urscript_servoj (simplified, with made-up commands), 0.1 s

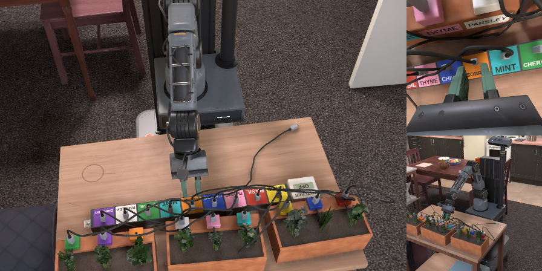R joints 4 15 112 10 21 -12, 569 -27 837, 55 2 -84, 0 -100 -2, 24. Torso joints 307. Base. Camera 1196 -68 1886, -61 7 -79, 11 99 0
servoj([0.0755, 0.2559, 1.9475, 0.1681, 0.3688, -0.2087])
rq_move(189)
set_torso([0.307])
set_base([0.000, 0.000, 0.0000])

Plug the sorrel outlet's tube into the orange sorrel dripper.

servoj([0.0716, 0.1742, 1.9127, 0.1243, 0.5428, -0.1103])
set_base([0.000, 0.000, -0.0003])
